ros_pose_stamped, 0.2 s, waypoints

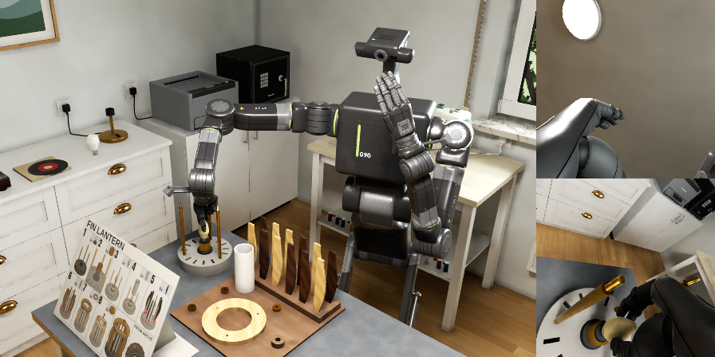R 362 -486 979, 3 9 -100, -85 -52 -7, 24, tips 15 28 124, 24 67 125, 6 66 125, -10 41 57, -21 41 52. L 222 38 1453, -58 -62 53, -65 -4 -76, 96, tips 15 12 123, 21 -106 124, 4 -106 125, -13 -107 122, -28 -104 102. Base. Camera 1669 294 1885, -83 -35 -44, -39 92 0
right_pose: {position: {x: 0.3617, y: -0.4862, z: 0.9785}, orientation: {x: -0.873, y: 0.486, z: 0.010, w: 0.048}}
right_gripper: {position: 0.0237}
right_thumb: {thumb_x: 0.0151, thumb_y: 0.0277, thumb_z: 0.1244}
right_index: {index_x: 0.0238, index_y: 0.0669, index_z: 0.1250}
right_middle: {middle_x: 0.0059, middle_y: 0.0661, middle_z: 0.1253}
right_ring: {ring_x: -0.0095, ring_y: 0.0407, ring_z: 0.0572}
right_little: {little_x: -0.0214, little_y: 0.0405, little_z: 0.0523}
left_pose: {position: {x: 0.2224, y: 0.0382, z: 1.4530}, orientation: {x: -0.072, y: -0.481, z: 0.717, w: 0.499}}
left_gripper: {position: 0.0960}
left_thumb: {thumb_x: 0.0151, thumb_y: 0.0120, thumb_z: 0.1231}
left_index: {index_x: 0.0211, index_y: -0.1057, index_z: 0.1242}
left_middle: {middle_x: 0.0040, middle_y: -0.1062, middle_z: 0.1253}
left_ring: {ring_x: -0.0125, ring_y: -0.1069, ring_z: 0.1215}
left_little: {little_x: -0.0281, little_y: -0.1044, little_z: 0.1022}
base: {forward: 0.0000, left: 0.0000, turn_left: 0.000}

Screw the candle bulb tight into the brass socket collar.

right_pose: {position: {x: 0.3597, y: -0.4871, z: 0.9780}, orientation: {x: -0.718, y: 0.694, z: -0.002, w: 0.049}}
right_gripper: {position: 0.0091}
right_thumb: {thumb_x: 0.0162, thumb_y: 0.0410, thumb_z: 0.1209}
right_index: {index_x: 0.0230, index_y: 0.0625, index_z: 0.1240}
right_middle: {middle_x: 0.0056, middle_y: 0.0606, middle_z: 0.1234}
right_ring: {ring_x: -0.0101, ring_y: 0.0412, ring_z: 0.0566}
right_little: {little_x: -0.0211, little_y: 0.0406, little_z: 0.0522}
left_pose: {position: {x: 0.2222, y: 0.0377, z: 1.4530}, orientation: {x: -0.072, y: -0.481, z: 0.717, w: 0.498}}
base: {forward: 0.0001, left: 0.0000, turn_left: -0.001}
